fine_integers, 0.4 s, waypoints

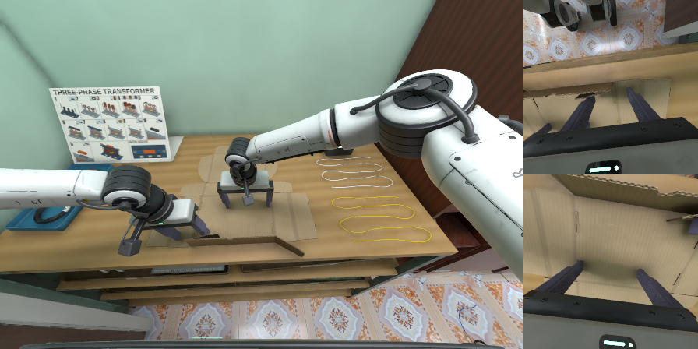R 487 48 16, 15 1 -99, -4 100 0, 128. L 367 205 38, 12 -10 -99, -5 99 -10, 76. Base. Head 0 47. Camera 147 -1 529, 68 0 -73, 0 -100 0
48743,4766,1625,-606,29946,48,12767,36743,20512,3761,-849,30232,-1509,7560,0,0,0,15,8215

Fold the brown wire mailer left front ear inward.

48441,4661,227,-672,30027,39,12800,39167,25984,4141,-839,30278,-1537,7555,4,3,1,18,8193
